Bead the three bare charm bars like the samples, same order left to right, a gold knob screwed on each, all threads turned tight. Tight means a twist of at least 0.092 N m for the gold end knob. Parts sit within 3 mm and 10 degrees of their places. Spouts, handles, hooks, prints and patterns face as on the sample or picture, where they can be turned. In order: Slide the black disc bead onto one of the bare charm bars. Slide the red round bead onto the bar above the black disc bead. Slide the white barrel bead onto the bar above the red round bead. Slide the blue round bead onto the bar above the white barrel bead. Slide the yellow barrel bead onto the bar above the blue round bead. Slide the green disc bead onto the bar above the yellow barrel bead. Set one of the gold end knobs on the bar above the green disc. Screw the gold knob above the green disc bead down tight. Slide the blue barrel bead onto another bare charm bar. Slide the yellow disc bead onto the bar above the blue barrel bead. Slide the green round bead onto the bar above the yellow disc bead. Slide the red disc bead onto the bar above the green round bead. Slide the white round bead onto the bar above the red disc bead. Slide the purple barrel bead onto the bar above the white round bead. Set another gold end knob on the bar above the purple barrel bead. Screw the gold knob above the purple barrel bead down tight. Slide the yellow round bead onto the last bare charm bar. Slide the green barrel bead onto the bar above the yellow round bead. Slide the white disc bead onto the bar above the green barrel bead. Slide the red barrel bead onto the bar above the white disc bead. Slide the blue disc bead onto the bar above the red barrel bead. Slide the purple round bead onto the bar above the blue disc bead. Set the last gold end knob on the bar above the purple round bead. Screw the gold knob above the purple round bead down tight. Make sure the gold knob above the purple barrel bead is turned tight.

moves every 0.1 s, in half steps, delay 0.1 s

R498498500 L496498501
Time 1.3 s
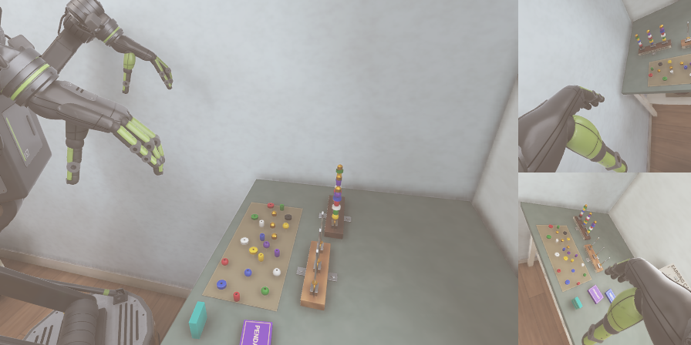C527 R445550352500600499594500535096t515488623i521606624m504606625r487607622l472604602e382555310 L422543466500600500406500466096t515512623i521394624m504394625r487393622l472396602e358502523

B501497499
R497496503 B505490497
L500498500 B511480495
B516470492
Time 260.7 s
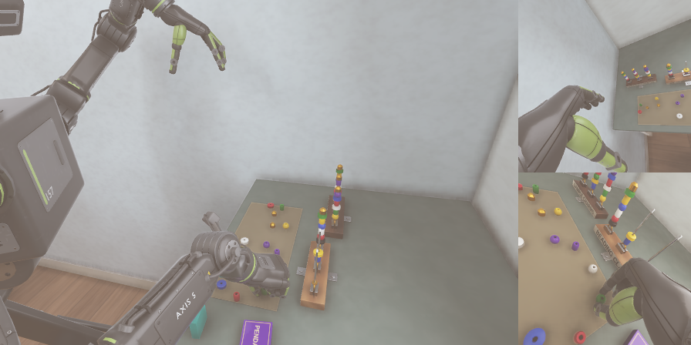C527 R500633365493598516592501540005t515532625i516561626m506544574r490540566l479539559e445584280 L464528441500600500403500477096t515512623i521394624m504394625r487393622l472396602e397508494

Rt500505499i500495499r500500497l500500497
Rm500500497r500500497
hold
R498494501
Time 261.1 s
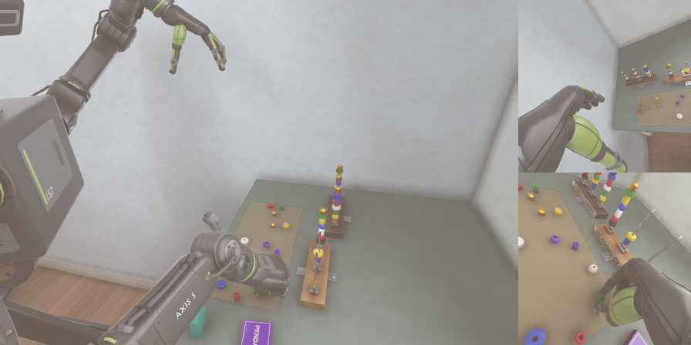C527 R500633365493598516592501540005t515532625i515560626m506544571r490540563l479539556e445584280 L464528442500600500403500477096t515512623i521394624m504394625r487393622l472396602e397508494

R501468502
R508436503
R521414509
R534404517
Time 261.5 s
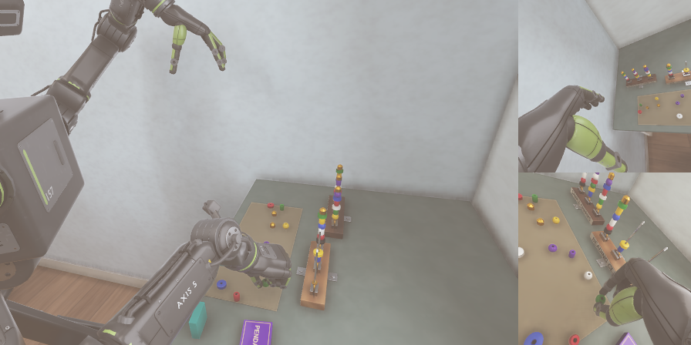C527 R502622366493598516592500540005t515532625i515560626m507544570r490540562l479539556e447580281 L464528441500600500403500477096t515512623i521394624m504394625r487393622l472396602e397508494

R549404522
R559410527
R567420530e548466554
R571428531
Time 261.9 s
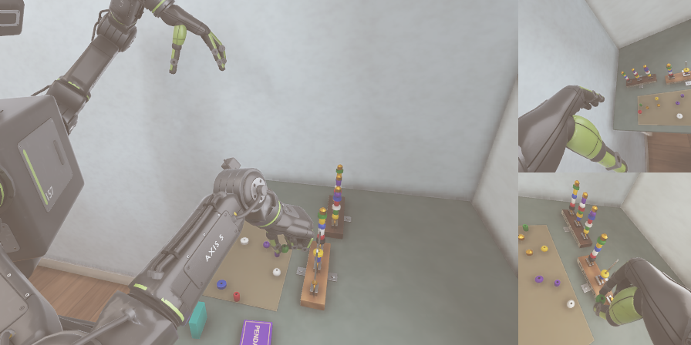C527 R515603372492598516592501540005t515532625i515560626m507544570r490540562l479539556e457573291 L464528442500600500403500477096t515512623i521394624m504394625r487393622l472396602e397508494

R571442531
R564460529
R546478521
R526490512
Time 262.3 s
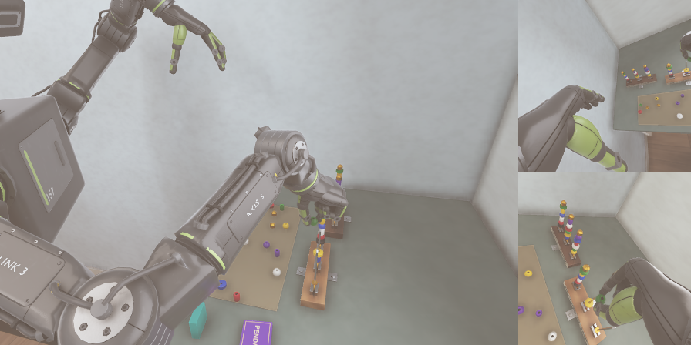C527 R529594378492598516592501540005t515532625i515560626m507544570r490540562l479539556e464568304 L464528442500600500403500477096t515512623i521394624m504394625r487393622l472396602e397508493

R510496503
R502496499
hold
hold
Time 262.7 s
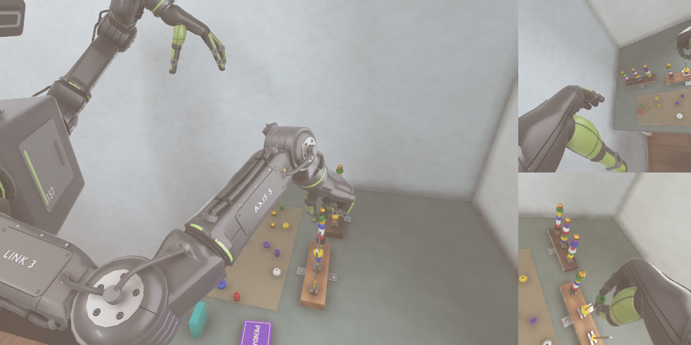C527 R530593378492598516592501540005t515532625i515560626m507544570r490540562l479539556e465568305 L464528441500600500403500477096t515512623i521394624m504394625r487393622l472396602e397508494

R498510501501500497500
R500522500503500497500
R500524500
R499518498
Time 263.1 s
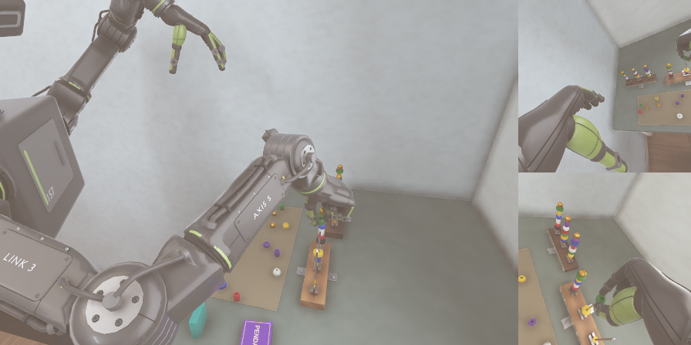C527 R531597378494598517592499540005t515532625i515560626m507544570r490540562l479539556e464571304 L464528442500600500403500477096t515512623i521394624m504394625r487393622l472396602e397508494

R497516499
R497518499
R498526501
R498538501
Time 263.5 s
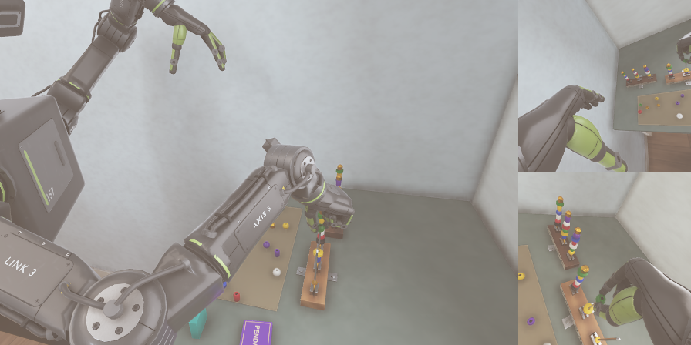C527 R531602378494598517592499540005t515532625i515560626m507544570r490540562l479539556e463573304 L464528442500600500403500477096t515512623i521394624m504394625r487393622l472396602e397508494

R497552499
R497558499e492520497
R497546499
R498524501t501503499i501496499m500500499
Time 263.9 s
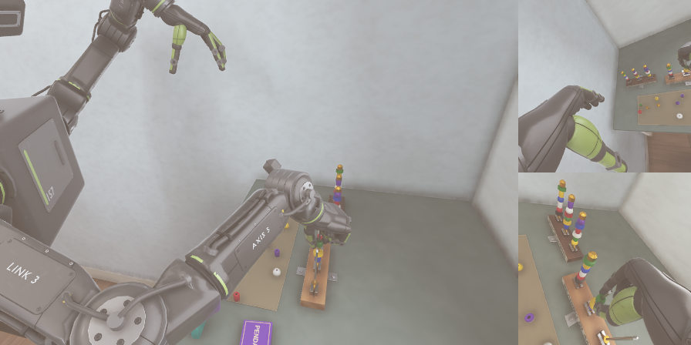C527 R531613378494598517592499540005t515532625i515560626m507544570r490540562l479539556e462577303 L464528442500600500403500477096t515512623i521394624m504394625r487393622l472396602e397508494

R498510501t500501500i500499500
Rt500499500i500501500m500500501
Rt500497500i500503500m500500501
Rt500495500i499505500
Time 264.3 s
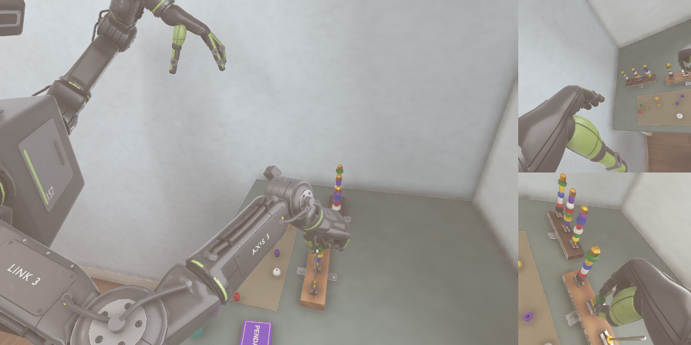C527 R531615378494598517592499540007t515531625i516562626m507544571r490540562l479539556e462578303 L464528442500600500403500477096t515512623i521394624m504394625r487393622l472396602e397508494

Ri499505500m500500501r500500502l500500501
Rt500499500m500500502l500500502
Ri500501499r500500502
Ri500499499m500500502r500500502l500500502
hold
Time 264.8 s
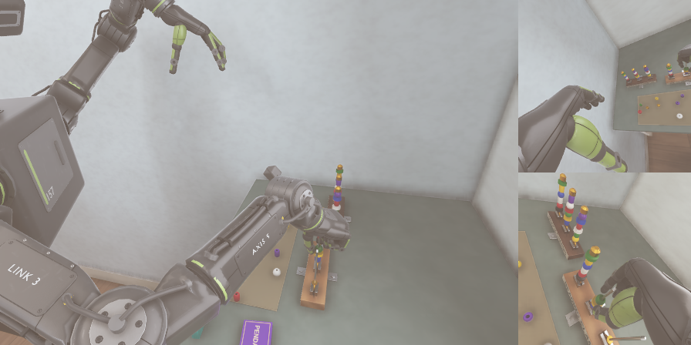C527 R531615378494598517592499540012t515528625i515565625m507544574r490540565l478539559e462578303 L464528442500600500403500477096t515512623i521394624m504394625r487393622l472396602e397508494

Rl501500501
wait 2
R497464499
R496432501t500498500i500502500
R492414518
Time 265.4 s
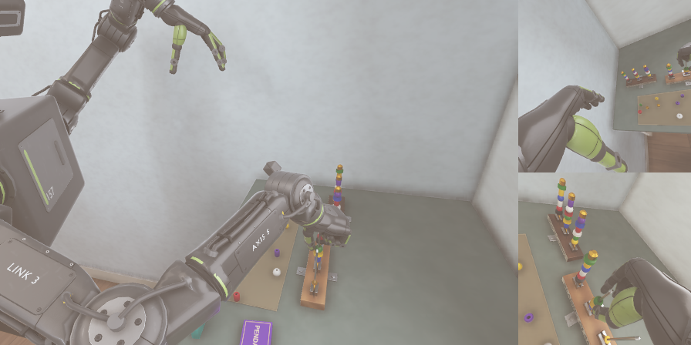C527 R531608378494598517592499540012t515528625i515565625m507544574r490540566l479539559e462575303 L464528442500600500403500477096t515512623i521394624m504394625r487393622l472396602e397508494

R483416541
R474442567
R466474592
R462498604e521492571
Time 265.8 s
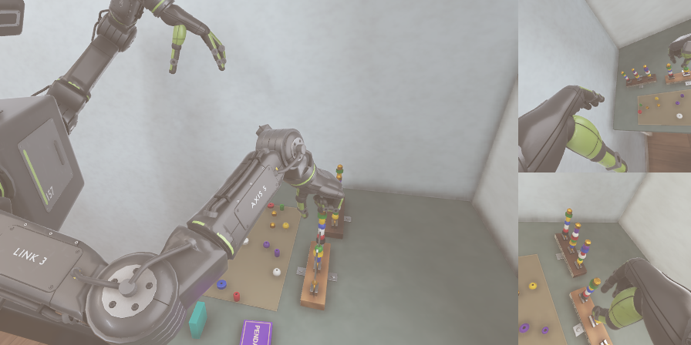C527 R526596392494598517592499540014t515526625i515567625m507544574r490540566l479539559e467570312 L464528442500600500403500477096t515512623i521394624m504394625r487393622l472396602e397508494

R462508604
R462516602
R463520600500500500500
R463526600
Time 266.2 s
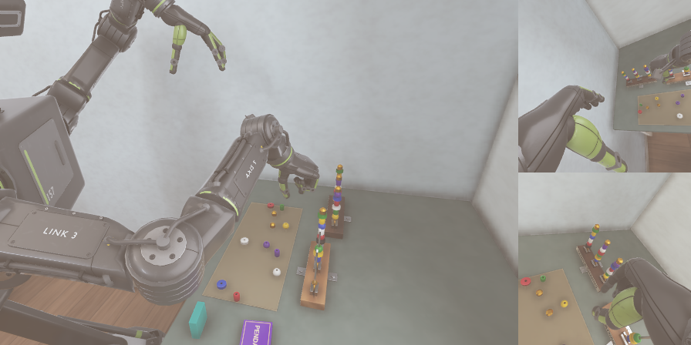C527 R518600415493598517592500540014t515526625i515567625m507544574r490540566l479539559e469571328 L464528442500600500403500477096t515512623i521394624m504394625r487393622l472396602e397508494

R464532597
R465540594498500501500e491508583
R466548592e486508582
R468556585
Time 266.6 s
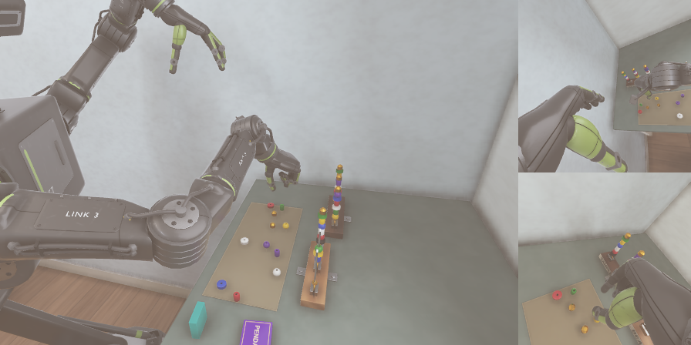C527 R511608436492598515592501540014t515526625i515567625m507544574r490540566l479539559e467573347 L464528442500600500403500477096t515512623i521394624m504394625r487393622l472396602e397508494

R472566573
R479564553e481514552
R486558531e490500530
R493538511e497496514
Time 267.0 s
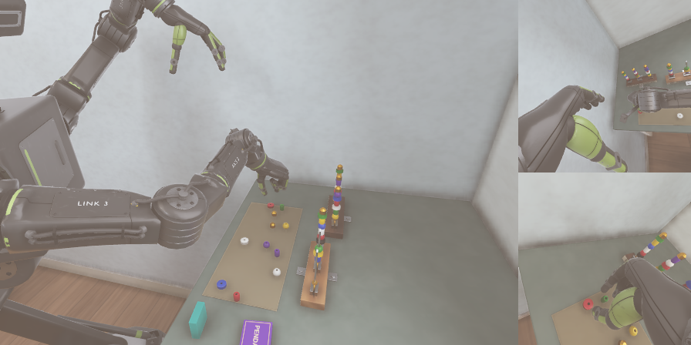C527 R506623449492599515592501540014t515526625i515567625m507544574r490540566l479539559e463576358 L464528442500600500403500477096t515512623i521394624m504394625r487393622l472396602e397508494

R498520501e500494506
R499506498
hold
hold
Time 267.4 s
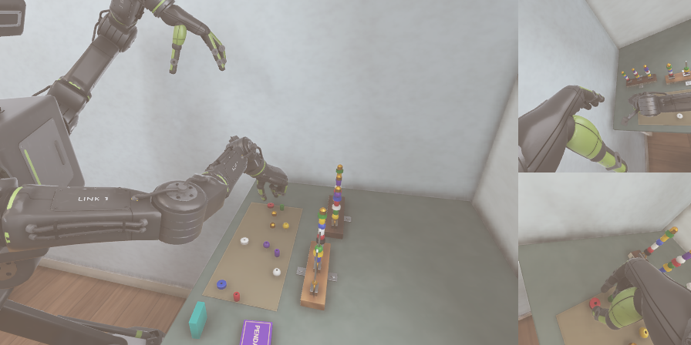C527 R506626449492598516592501540014t515526625i515567625m507544574r490540566l479539559e463575358 L464528442500600500403500477096t515512623i521394624m504394625r487393622l472396602e397508493

hold
hold
R500496494
hold
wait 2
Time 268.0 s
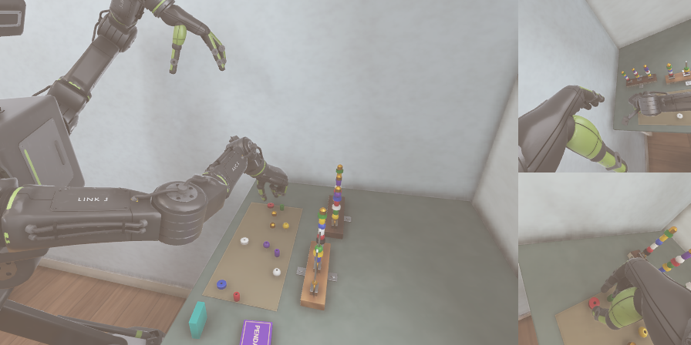C527 R506626449492598516592501540014t515526625i515567625m507544574r490540566l479539559e463575358 L464528442500600500403500477096t515512623i521394624m504394625r487393622l472396602e397508494

R497512499e500498504
R497528499e498498507
R499532498e497506508
R499526498t500507499i500496500e496510506
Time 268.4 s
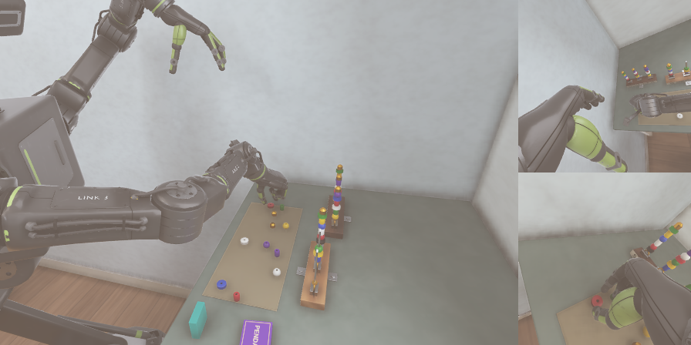C527 R506631449492598516592501540014t515526625i515567625m507544574r490540566l479539559e463575359 L464528442500600500403500477096t515512623i521394624m504394625r487393622l472396602e397508494

R497518497
R497508499t500506500i500495500
Rt500499500i500499500
R499502496t500502499i500497499m500500499r500500499l500500499
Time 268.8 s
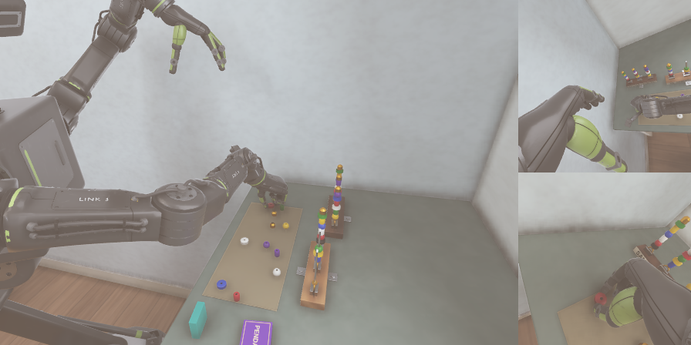C527 R506633449493598516592501540008t515531625i515564626m507544574r490540566l479539559e463576359 L463528442500600500403500477096t515512623i521394624m504394625r487393622l472396602e397508493

Rm500500498r500500498l500500498
Rt500504499i501495499m500500497r500500497
Rl500500498
hold
R499496496
R501470491
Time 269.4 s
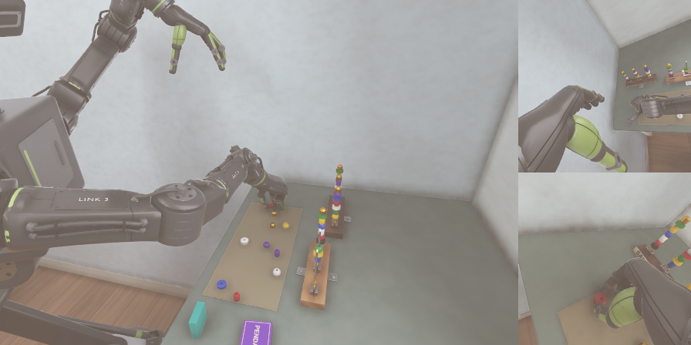C527 R506633449492598516592501540008t515531624i515563625m507544571r490540563l478539557e463576359 L464528442500600500403500477096t515512623i521394624m504394625r487393622l472396602e397508493

R504438482
R512418459
R519416437e526456439
R525422420
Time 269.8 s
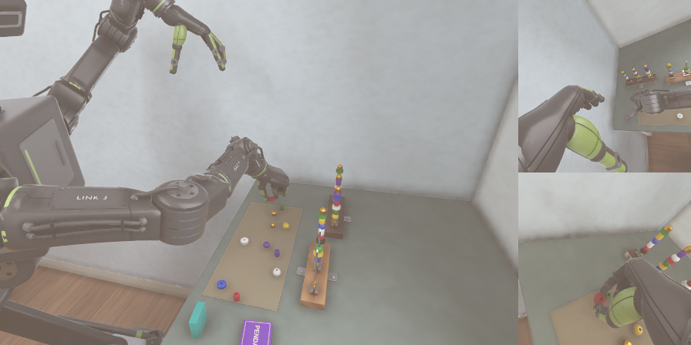C527 R508621443493598516592500540008t515531624i516563625m507544571r490540563l478539557e467569349 L464528442500600500403500477096t515512623i521394624m504394625r487393622l472396602e397508493

R527432413
R530440410
R529444408
R530450405
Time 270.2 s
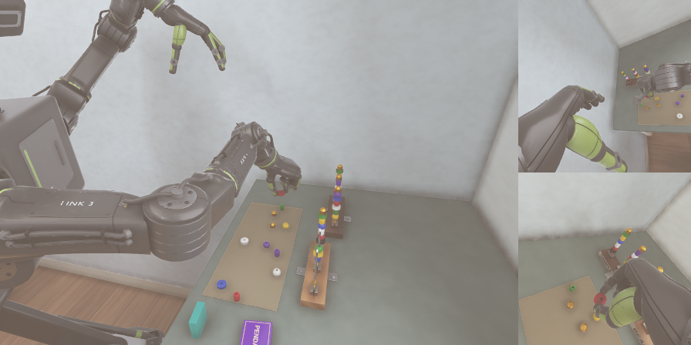C527 R515606424493598516592500540008t515531624i516563625m507544571r490540563l478539557e470564332 L464528442500600500403500477096t515512623i521394624m504394625r487393622l472396602e397508494

R532454403e497478424
R533458400e493478426
R533462400e491480431
R532472398
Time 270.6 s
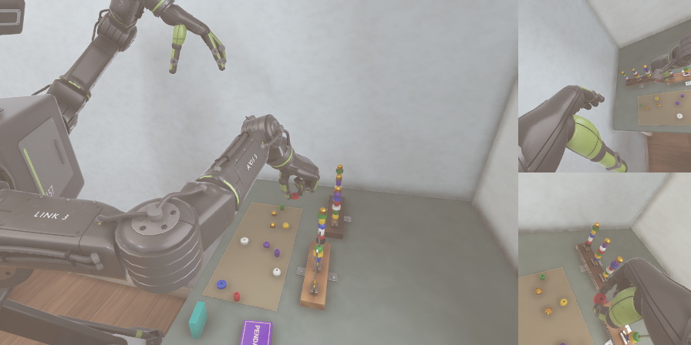C527 R522597403493598516592500540008t515531624i516563625m507544571r490540563l478539557e469559315 L464528442500600500403500477096t515512623i521394624m504394625r487393622l472396602e397508494

R531472401
R528480410
R524490427
R515494454
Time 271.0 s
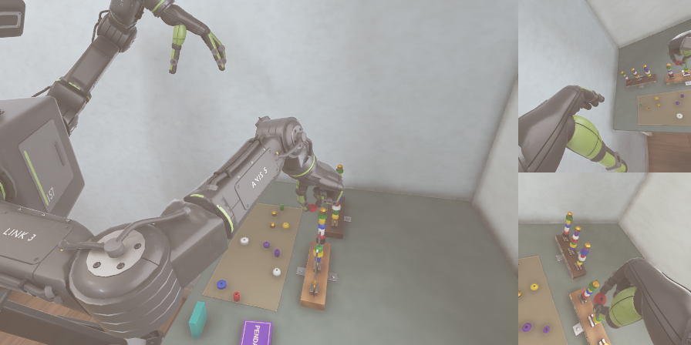C527 R529592383493598516592500540008t515531624i516563625m507544571r490540563l478539557e465559303 L464528441500600500403500477096t515512623i521394624m504394625r487393622l472396602e397508493

R506496476500502500500
hold
R499498498
hold
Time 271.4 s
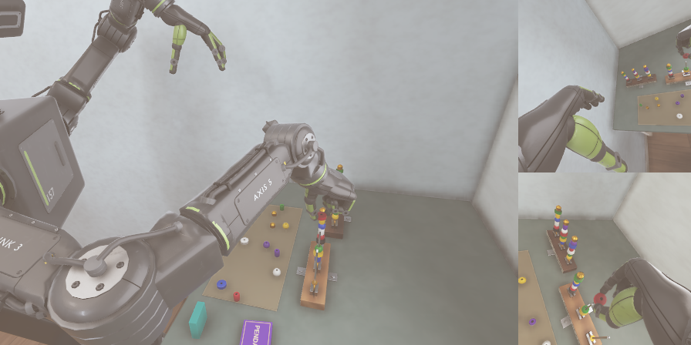C527 R531592378493598516592500539008t515531624i516563625m507544571r490540563l478539557e465559302 L464528442500600500403500477096t515512623i521394624m504394625r487393622l472396602e397508493

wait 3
R496498501
R497498503
hold
hold
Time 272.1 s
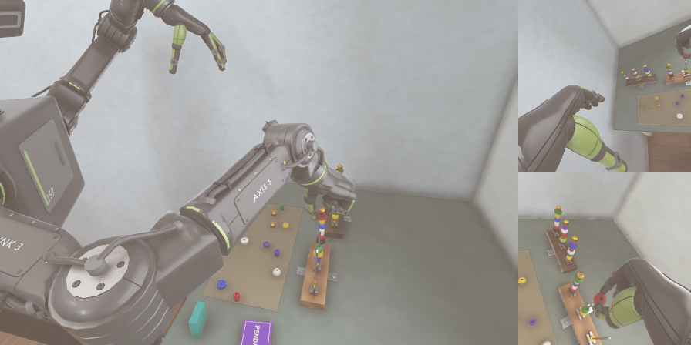C527 R531592378493598516592500539008t515531624i516563625m507544571r490540563l478539557e465559302 L464528442500600500403500477096t515512623i521394624m504394625r487393622l472396602e397508493

hold
R497516499
R497532499
R499532498
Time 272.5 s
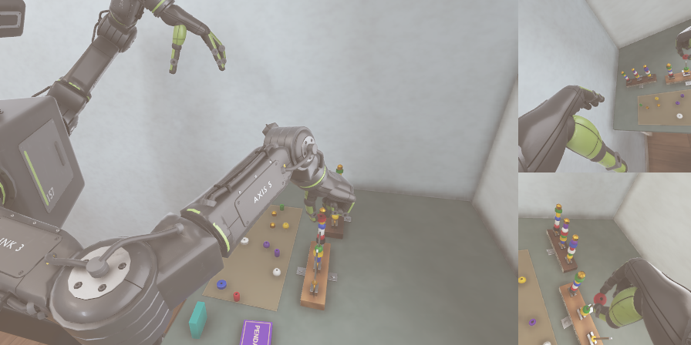C527 R531596378493598516592500539008t515531624i516563625m507544571r490540563l478539557e464561302 L464528442500600500403500477096t515512623i521394624m504394625r487393622l472396602e397508493

R499520498t501504499i500497499m500500499r500501499
R498514501
R496516501
R496522501
